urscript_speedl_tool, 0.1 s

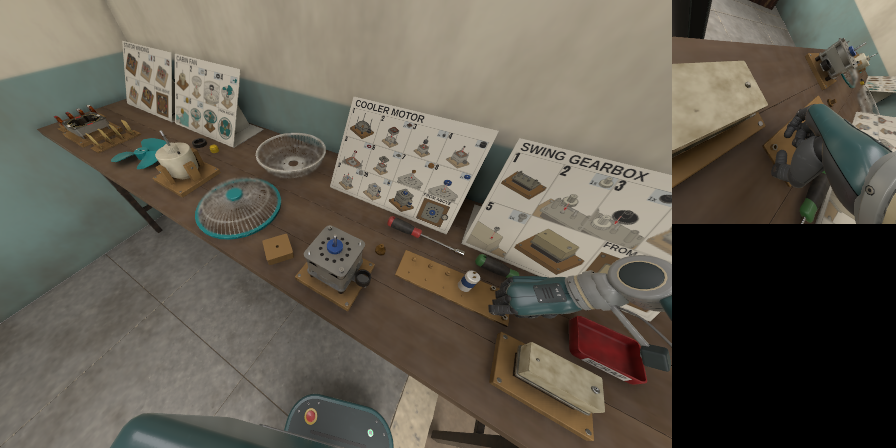R 384 532 187, 5 99 14, -99 4 11, 11, tips 17 28 106, 18 65 108, 6 43 74, -10 40 66, -22 40 59. Base. Camera 563, 0 76 65, 100 0 0

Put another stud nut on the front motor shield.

speedl(in_tool([0.008, -0.005, 0.068, -0.07, 0.06, 0.40]), a=5)
rq_move(225)
set_thumb([0.000, 0.000, 0.000])
set_index([0.000, 0.000, 0.000])
set_middle([0.000, 0.000, 0.000])
set_ring([0.000, 0.000, 0.000])
set_little([0.000, 0.000, 0.000])
set_base([0.000, 0.000, 0.00])
